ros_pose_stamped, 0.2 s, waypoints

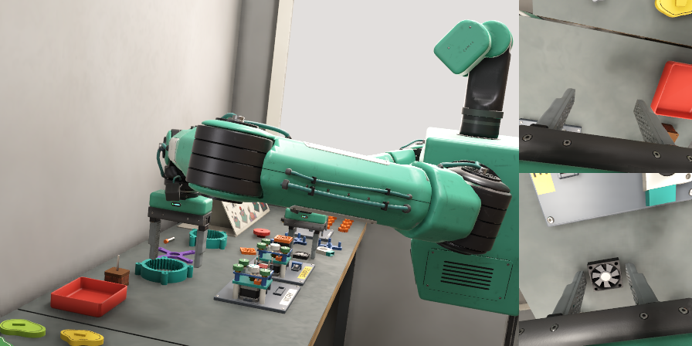R 434 -439 10, 0 0 -100, 100 0 0, 54. L 577 161 129, 1 0 -100, 100 0 1, 80. Base. Camera 155 1282 493, 24 -96 -15, -96 -25 10
right_pose: {position: {x: 0.4343, y: -0.4391, z: 0.0104}, orientation: {x: -0.708, y: -0.707, z: -0.002, w: 0.001}}
right_gripper: {position: 0.0539}
left_pose: {position: {x: 0.5775, y: 0.1607, z: 0.1288}, orientation: {x: 0.707, y: 0.707, z: 0.002, w: 0.001}}
left_gripper: {position: 0.0801}
base: {forward: 0.0000, left: 0.0000, turn_left: 0.000}

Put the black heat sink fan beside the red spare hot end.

right_pose: {position: {x: 0.4348, y: -0.4390, z: 0.0101}, orientation: {x: -0.708, y: -0.707, z: -0.002, w: 0.002}}
right_gripper: {position: 0.0349}
left_pose: {position: {x: 0.5776, y: 0.1609, z: 0.1287}, orientation: {x: 0.707, y: 0.707, z: 0.002, w: 0.002}}
